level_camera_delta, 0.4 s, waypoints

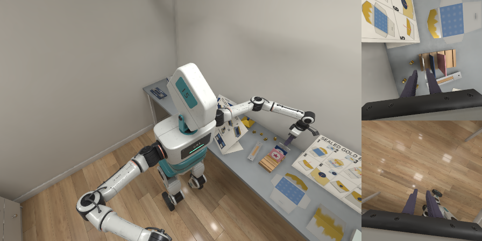R -94 882 44, 0 100 0, -81 0 59, 29. L 758 934 646, 0 100 0, -80 0 -59, 29. Base. Camera 1909, -2 72 69, 100 3 0

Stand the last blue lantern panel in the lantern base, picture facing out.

R500500500 L494561493500500500500
